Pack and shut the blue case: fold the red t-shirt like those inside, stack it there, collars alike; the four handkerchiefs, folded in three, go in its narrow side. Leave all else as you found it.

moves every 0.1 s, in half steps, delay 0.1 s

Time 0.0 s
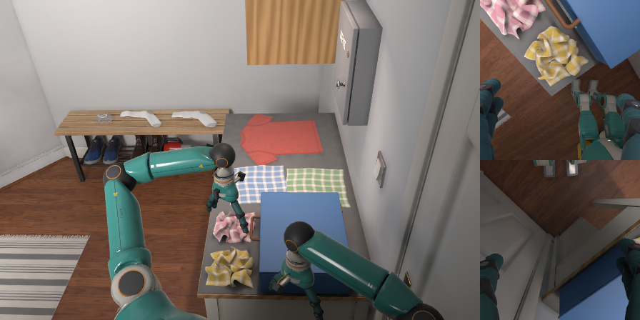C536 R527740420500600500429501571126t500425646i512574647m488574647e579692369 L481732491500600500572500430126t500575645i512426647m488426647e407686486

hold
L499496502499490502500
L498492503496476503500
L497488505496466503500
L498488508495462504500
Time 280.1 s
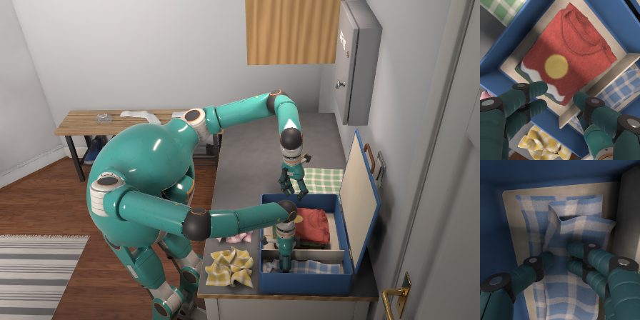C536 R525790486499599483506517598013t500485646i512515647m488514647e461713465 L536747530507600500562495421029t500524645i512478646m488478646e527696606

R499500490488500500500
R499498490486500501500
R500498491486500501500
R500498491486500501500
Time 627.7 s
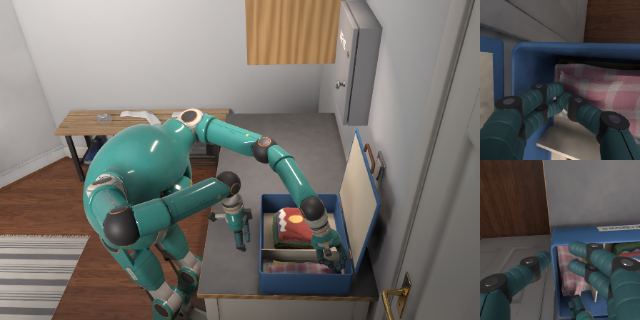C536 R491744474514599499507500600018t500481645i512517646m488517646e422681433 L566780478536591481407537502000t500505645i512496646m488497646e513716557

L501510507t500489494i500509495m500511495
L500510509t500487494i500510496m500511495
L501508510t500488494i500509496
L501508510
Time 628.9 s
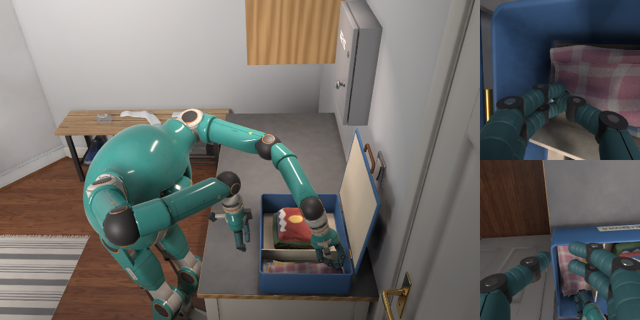C536 R491744474514599499507500600018t500481645i512517646m488517646e422681433 L566785484536591481407537502000t500503644i512498645m488499646e517718564

hold
hold
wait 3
L500494500
L500486500
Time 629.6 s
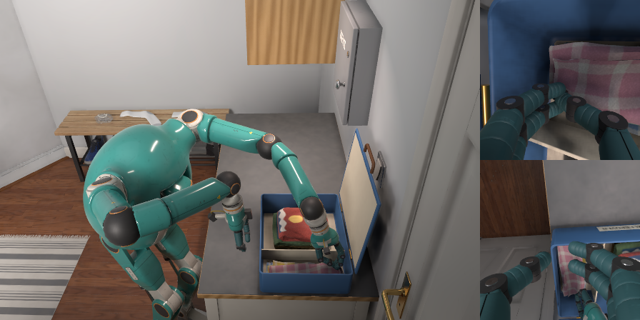C536 R491744474514599499507500600018t500481645i512517646m488517646e422681433 L566785485536591481407537502000t500503644i512498645m488499646e517718564

L499482502
L499484502
L498484499
L497480501
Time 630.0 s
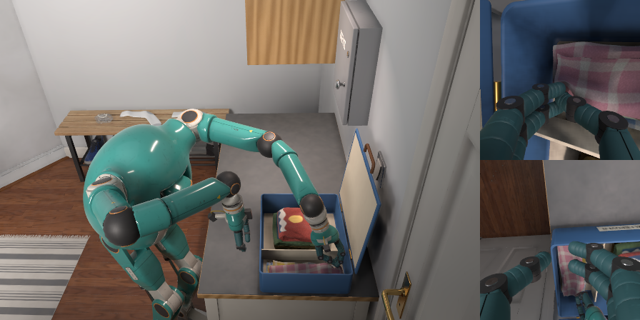C536 R491744474514599499507500600018t500481645i512517646m488517646e422681433 L566782485536591481407537502000t500503644i512498645m488499646e517716565

L494464506i500508496m500508496
L490448510498500499500
L486438513t500495498i500504498m500504498
L486438513t500501500i500499500m500499500
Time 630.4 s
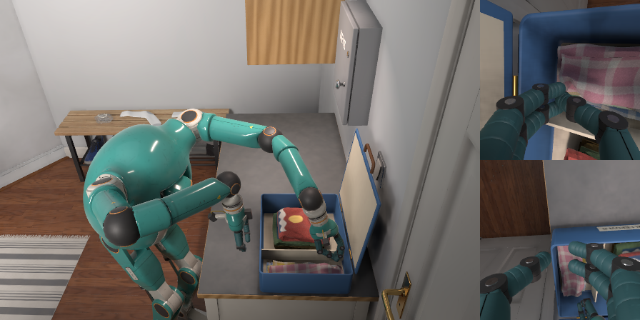C536 R491744474514599499507500600018t500481645i512517646m488517646e422681433 L565775486536591480407537502000t500503644i512498645m488499646e519711568

L487438511
L487438511499500502500
L489438512
L488438514498502499500
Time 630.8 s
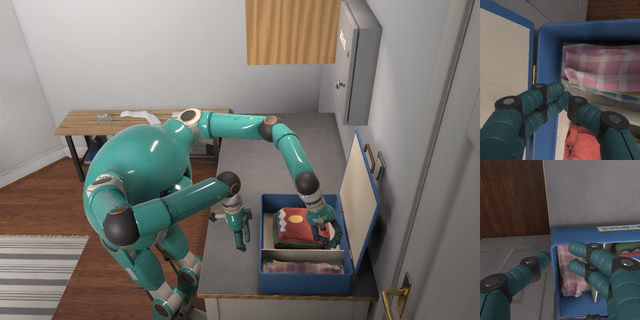C536 R491744474514599499507500600018t500481645i512517646m488517646e422681433 L562761488536591479407537502000t500505644i512496646m488497646e520703573

L486438513
L487438511499500502500
L485438510499500502500
L487444511
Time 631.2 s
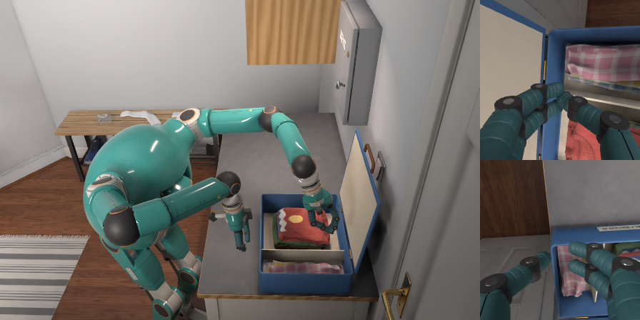C536 R491744474514599499507500600018t500481645i512517646m488517646e422681433 L559748491536591478407537502000t500505644i512496646m488497646e520696577

L492464507
L498488503500500500500i500501500
hold
hold
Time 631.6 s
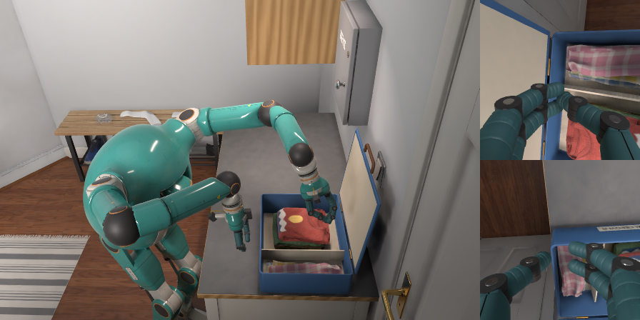C536 R491744474514599499507500600018t500481645i512517646m488517646e422681433 L558740493536591477407537502000t500505644i512496646m488497646e519692579

R491498491t500495500i500505500m500506500 L504472509499500497500
R483498481t500487500i500513500m500514500 L505442519499500493500t500504500i500496500m500496500
R478496478t500480500i500520500m500520500 L505428524499498490500t500512501i500488501m500487501e492458523
R478498478 L504432525500498491500t500517502i500483501m500482501
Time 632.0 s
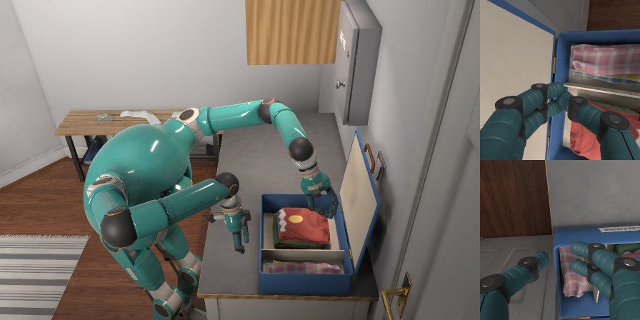C536 R490744472514599499507500600028t500477645i512522646m488522646e420681432 L559734494538589477408540501000t500506644i512496646m488497646e519690581

R478498478m500510500 L504432525500498491500t500514501i500485500
R478498478 L507432524499500490500i500491500m500491500
R479498477 L507430524499500490500
R479498477 L507432524500498491500
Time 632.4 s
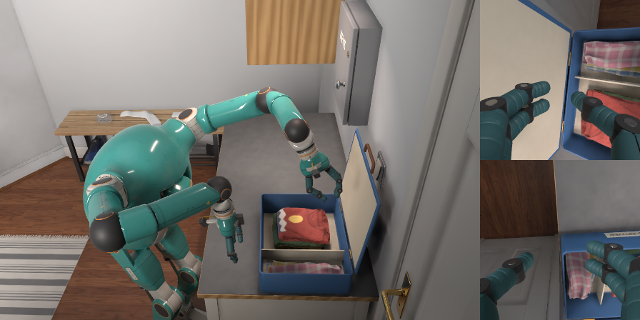C536 R485743468514599499507500600059t500461645i512537646m488537646e414681429 L560719500545586477411546500025t500522645i512480646m488480647e517682586

R478500478 L513438521500498491500
R478502478 L521440521500498491500
R479502477 L524442523500498491500
R479502477 L522442522500500491500
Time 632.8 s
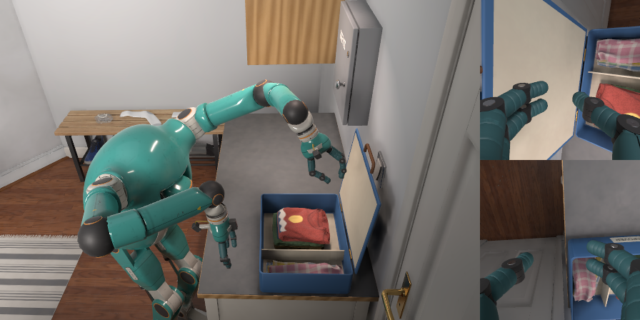C536 R480743463514599499507500600060t500461645i512538646m488538646e407682426 L563705505551583477415552499027t500523645i512479646m488478647e515677588

R479502479 L522444522500500491500
R479502479 L523444520500498491500
R478504478 L523444520500498491500
R479504477e471500495 L523446520500500491500
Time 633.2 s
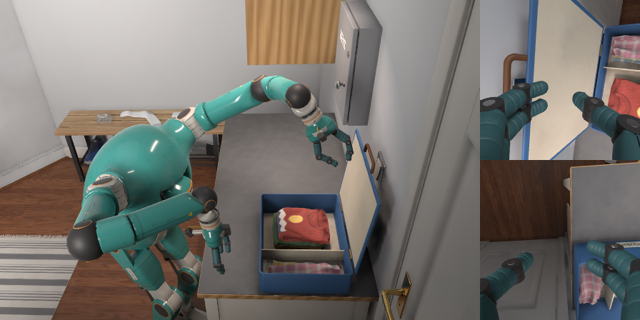C536 R475744459514599499507500600060t500461645i512538646m488538646e401684425 L568692509556580478418557499027t500523645i512479647m488478647e513672589

R479504477e470498497 L530464517500500491500
R479506479 L537482511
R479510479 L541496509499498497500
R481508476 L540492506499498497500
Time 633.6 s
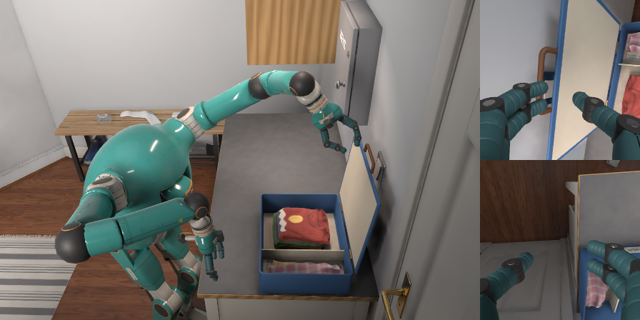C536 R471745454514599499507500600060t500461645i512538646m488538646e395684423 L575684513560577478421562499027t500523645i512479647m488478647e512670588

R480508478 L537492507500500496500
R479506479 L535492508
R488504489 L522496505499500497500
hold
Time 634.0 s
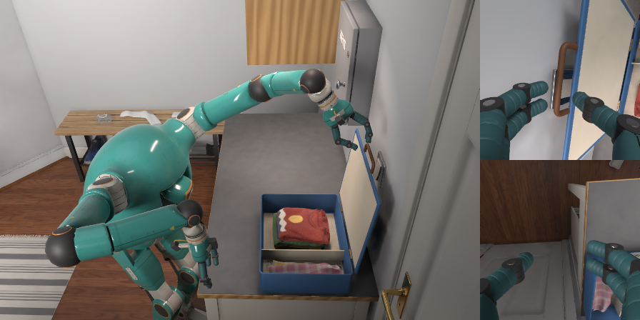C536 R466747449514599499507500600060t500461645i512538646m488538646e389686423 L583682515562575478423563498027t500523645i512479647m488478647e512671585

R500500500 L502500501
hold
L500500500
L505506498
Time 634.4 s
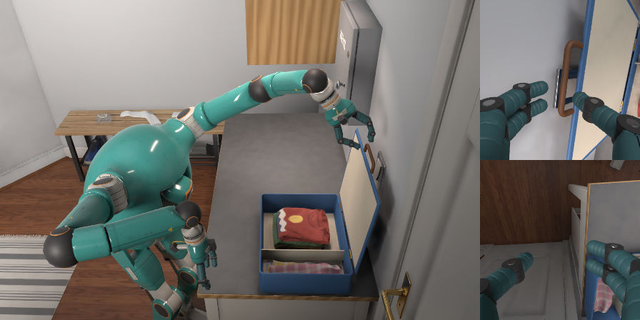C536 R466747449514599499507500600060t500461645i512538646m488538646e388686422 L584682515563575478423564498027t500523645i512479647m488478647e512671585

L512512495
L513516493
L512516495
L512516495
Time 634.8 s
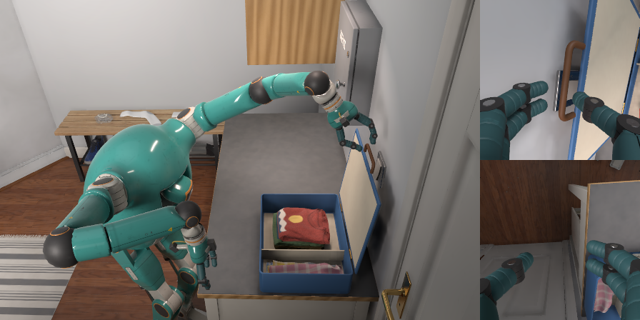C536 R466747449514599499507500600060t500461645i512538646m488538646e388686422 L586684514563575478423564498027t500523645i512479647m488478647e512672584

L512514495
L508508498
hold
hold
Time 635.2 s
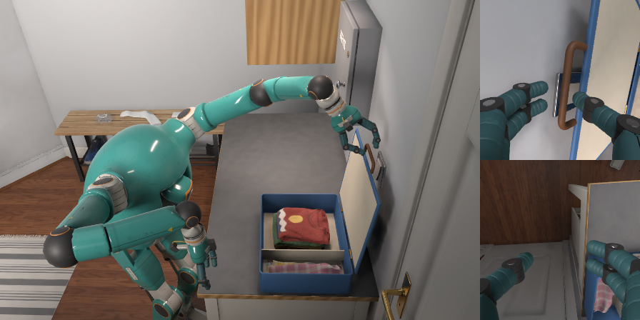C536 R466747449514599499507500600060t500461645i512538646m488538646e388686422 L588687513563575478423564498027t500523645i512479647m488478647e513674583

hold
L496504495500500504500
L495510493501500507500
L499512493
L505510496
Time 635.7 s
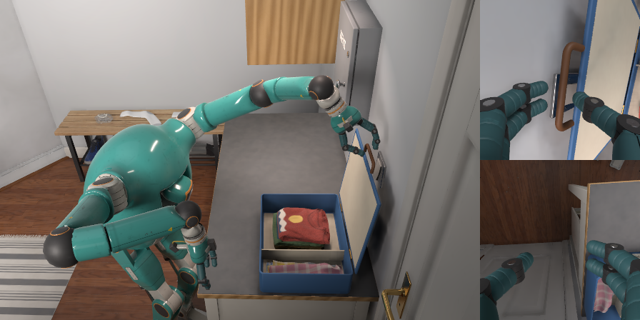C536 R466747449514599499507500600060t500461645i512538646m488538646e388686422 L588688513561577478421562498027t500523645i512479647m488478647e512674581

L506508497
L508508498
L505506498
hold
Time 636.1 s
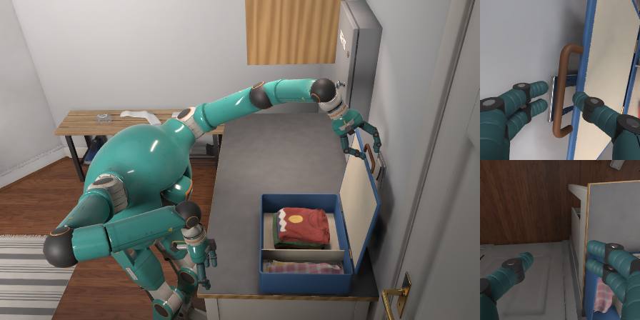C536 R466747449514599499507500600060t500461645i512538646m488538646e388686422 L589690512560577478421561498027t500523645i512479647m488478647e513675580

hold
hold
Lt500496500i500505500m500506500
hold
Lt500496500i500505500
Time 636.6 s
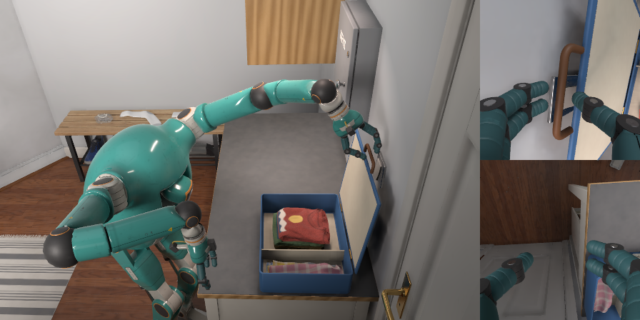C536 R466747449514599499507500600060t500461645i512538646m488538646e388686422 L589691512560577478421561498024t500521645i512481647m488481647e513675580

Lt500496500i500505500m500506500
Lt500496500i500505500m500506500
Lt500496500i500505500m500506500
Lt500496500i500505500m500506500
